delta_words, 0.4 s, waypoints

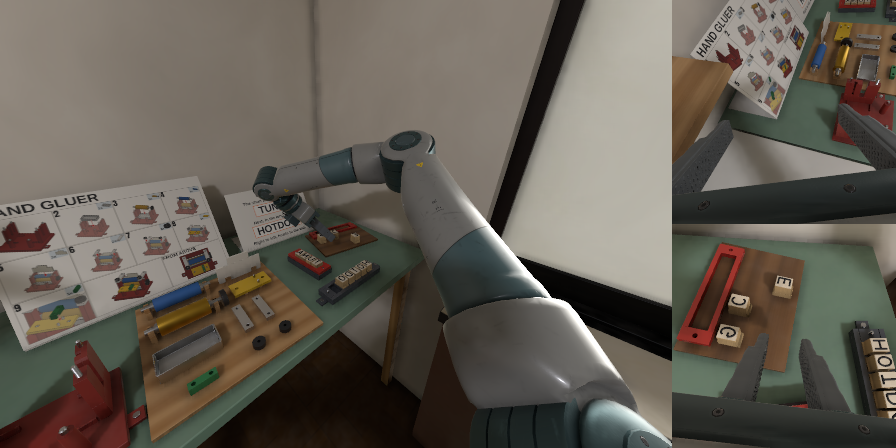R -30 353 668, 54 76 37, 58 -1 -82, 38. L -634 111 120, 23 67 70, 93 7 -37, 128. Base. Head -38 25. Camera 435, 0 43 90, 100 0 0

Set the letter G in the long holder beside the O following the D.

R left 23 down 20 away 78 tipaway 1 cw 3 L right 0 B500500500
